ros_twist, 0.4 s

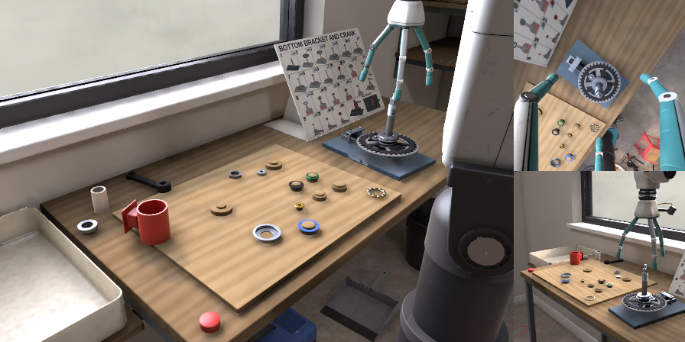R 157 -698 210, 0 0 -100, -93 37 0, 175, tips 0 -96 200, 83 48 200, -83 48 200. Base. Camera 76 456 532, 33 -82 -46, -93 -37 0

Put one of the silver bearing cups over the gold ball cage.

twist: {linear: {x: 0.001, y: -0.001, z: -0.073}, angular: {x: 0.00, y: 0.00, z: 0.00}}
gripper: {position: 0.152}
thumb: {thumb_x: 0.000, thumb_y: 0.037, thumb_z: -0.001}
index: {index_x: -0.032, index_y: -0.020, index_z: -0.001}
middle: {middle_x: 0.034, middle_y: -0.022, middle_z: -0.001}
cmd_vel: {linear: {x: 0.000, y: 0.000}, angular: {z: 0.000}}
